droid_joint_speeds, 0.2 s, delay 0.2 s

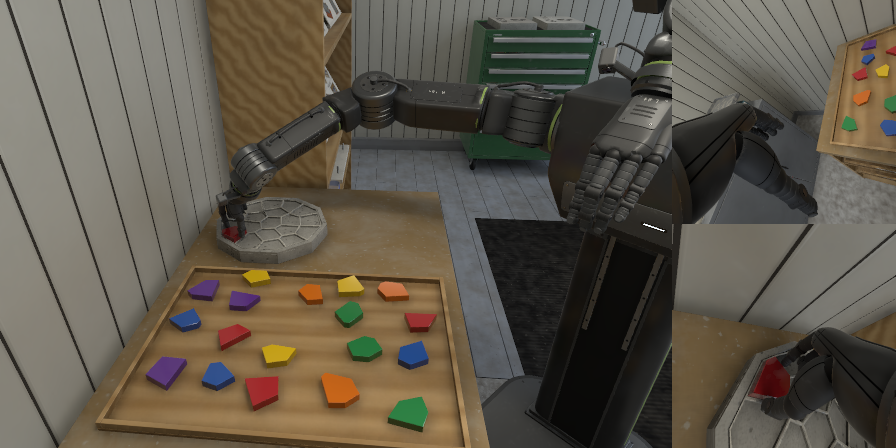R joints 100 65 -122 63 66 -71 95, 524 -634 49, -1 1 -100, 5 -100 -1, 29, tips 13 11 105, 13 69 106, 5 38 55, -8 35 49, -19 34 44. L joints 155 30 -113 121 106 -71 84, 409 43 342, 0 0 -100, -100 0 0, 81, tips 13 10 103, 18 -89 104, 3 -90 105, -11 -90 102, -24 -88 86. Torso joints 667. Base. Camera 925 204 586, -55 -66 -51, -76 65 -1

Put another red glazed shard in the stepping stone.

[0.08, 0.07, 0.08, 0.43, -0.16, 0.24, -0.26, 0.46, 0.000, 0.000, 0.000, 0.000, 0.000, 0.000, 0.000, 0.002, 0.012, 0.000, -0.013, 0.009, 0.000, 0.000, 0.005, 0.00, 0.00, 0.00, 0.00, 0.00, 0.00, 0.00, 0.00, 0.000, 0.000, 0.000, 0.000, 0.000, 0.000, 0.000, 0.000, 0.000, 0.000, 0.000, 0.000, 0.000, 0.000, 0.000, 0.000, 0.000, 0.000, 0.00]
